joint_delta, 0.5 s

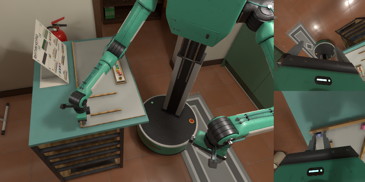R joints 28 19 -14 58 23 -82 51, 643 -385 38, -1 0 -100, -76 -65 0, 24. L joints 57 41 -61 93 66 -96 44, 630 246 303, 0 1 -100, 0 -100 -1, 110. Torso joints 888. Base. Camera 1039 115 1063, -57 -26 -78, -48 87 6

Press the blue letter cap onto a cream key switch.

R499495500478499527493494 B500500500
